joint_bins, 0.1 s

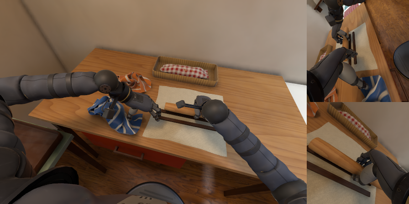R joints 33 25 -50 118 9 -93 54, 508 -85 890, 9 0 -100, 100 1 9, 32, tips 14 24 124, 22 70 125, 4 71 125, -13 71 122, -28 68 110. L joints 68 63 -81 129 82 -51 -11, 389 132 931, 0 0 -100, -27 96 0, 96, tips 15 12 123, 21 -106 124, 4 -106 125, -12 -107 122, -28 -104 102. Torso joints 704. Base. Head 15 52. Camera 123 19 1408, 59 16 -79, 26 -97 0

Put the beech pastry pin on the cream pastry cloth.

127 124 124 129 124 124 131 45 128 128 128 128 129 128 128 128 128 128 128 128 128 127 127 128 128 128 128 128 128 128 255 128 128 128 128 128 128 128 128 128 128 128 128 128 128 128 128 128 128 128 128 128
